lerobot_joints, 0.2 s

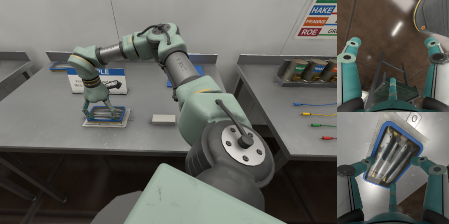R joints 102 51 -115 84 -107 90 68, 537 -372 47, 0 0 -100, -44 90 0, 86, tips 0 -52 146, 45 25 146, -43 25 146. L joints 108 23 68 110 27 121 91, 164 588 232, 0 0 -100, 0 -100 0, 142, tips 0 82 147, 71 -41 147, -71 -41 147. Torso joints 344. Base. Head -62 44. Camera 61 -71 523, 34 -64 -69, -88 -47 0
{"right_j1.pos": 102.2, "right_j2.pos": 51.2, "right_j3.pos": -115.0, "right_j4.pos": 84.3, "right_j5.pos": -107.0, "right_j6.pos": 90.0, "right_j7.pos": 67.6, "right_grip.pos": 61, "right_thumb_x.pos": 0.0, "right_thumb_y.pos": -52.2, "right_thumb_z.pos": 146.5, "right_index_x.pos": 44.6, "right_index_y.pos": 25.1, "right_index_z.pos": 146.1, "right_middle_x.pos": -43.5, "right_middle_y.pos": 25.2, "right_middle_z.pos": 145.9, "left_j1.pos": 108.4, "left_j2.pos": 22.5, "left_j3.pos": 67.7, "left_j4.pos": 110.4, "left_j5.pos": 27.4, "left_j6.pos": 120.5, "left_j7.pos": 91.1, "left_grip.pos": 100, "left_thumb_x.pos": 0.0, "left_thumb_y.pos": 82.0, "left_thumb_z.pos": 146.6, "left_index_x.pos": 71.1, "left_index_y.pos": -41.1, "left_index_z.pos": 146.5, "left_middle_x.pos": -71.1, "left_middle_y.pos": -41.1, "left_middle_z.pos": 146.5, "t1.pos": 343.6, "forward.pos": 0.0, "left.pos": 0.0, "turn_left.pos": 0.0, "pan.pos": -62.0, "tilt.pos": 43.9}

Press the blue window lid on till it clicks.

{"right_j1.pos": 103.0, "right_j2.pos": 51.6, "right_j3.pos": -115.2, "right_j4.pos": 85.3, "right_j5.pos": -107.5, "right_j6.pos": 90.6, "right_j7.pos": 68.0, "right_grip.pos": 64, "right_thumb_x.pos": 0.0, "right_thumb_y.pos": -51.7, "right_thumb_z.pos": 146.9, "right_index_x.pos": 45.1, "right_index_y.pos": 27.7, "right_index_z.pos": 147.8, "right_middle_x.pos": -48.3, "right_middle_y.pos": 28.1, "right_middle_z.pos": 147.7, "left_j1.pos": 108.7, "left_j2.pos": 22.7, "left_j3.pos": 67.6, "left_j4.pos": 110.5, "left_j5.pos": 27.4, "left_j6.pos": 120.4, "left_j7.pos": 90.9, "left_grip.pos": 100, "left_thumb_x.pos": 0.0, "left_thumb_y.pos": 82.0, "left_thumb_z.pos": 146.6, "left_index_x.pos": 71.1, "left_index_y.pos": -41.1, "left_index_z.pos": 146.5, "left_middle_x.pos": -71.1, "left_middle_y.pos": -41.1, "left_middle_z.pos": 146.5, "t1.pos": 343.5, "forward.pos": 0.0, "left.pos": 0.2, "turn_left.pos": 0.0, "pan.pos": -61.9, "tilt.pos": 43.9}
